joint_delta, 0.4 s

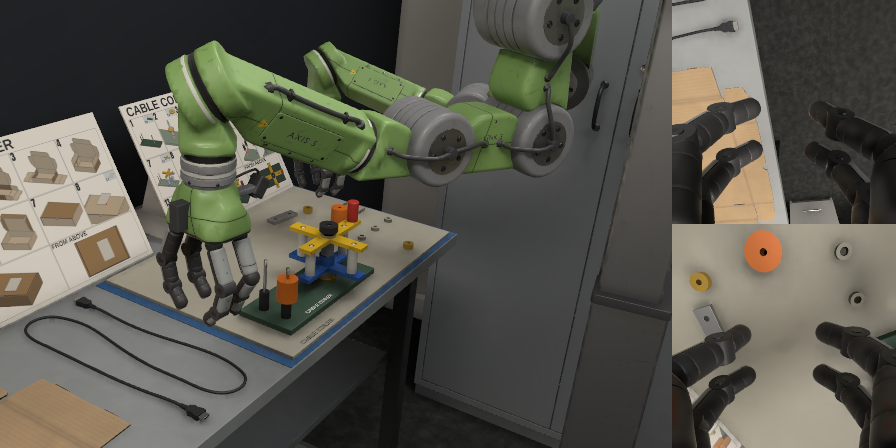R joints -2 -2 49 57 132 132 -15, 529 -181 121, 0 1 -100, -86 52 0, 47, tips 18 -31 146, 18 31 147, -18 31 146, -18 -31 146. L joints 56 -7 88 33 118 151 45, 336 565 268, 1 0 -100, -96 28 -1, 35, tips 18 25 147, 18 -25 147, -18 -25 147, -18 25 147. Torso joints 821. Base. Camera -95 1259 737, 34 -85 -41, -91 -40 7

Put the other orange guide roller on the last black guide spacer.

R571496437519544421563501t500499500i500500500m500499500r500500500 L500501498500500499501501t500500500i500500500m500501500r500500500 B500500500
